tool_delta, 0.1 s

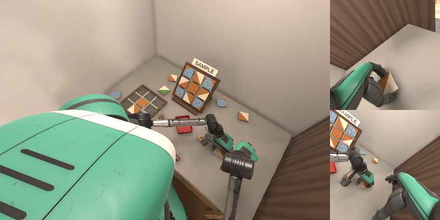R 254 627 182, 1 100 0, 75 0 66, 96, tips 15 -12 123, 21 106 124, 4 106 125, -13 107 122, -28 104 102. L 296 872 288, 2 100 -2, -82 3 58, 53, tips 15 -14 124, 23 -82 125, 6 -82 125, -10 -40 64, -21 -39 57. Base. Camera 890, -1 85 53, 100 1 0

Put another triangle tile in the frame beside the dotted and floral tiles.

R500500500 L500500498500500500486t502476495i499512499m500512498r500500497l501499498 B500500500
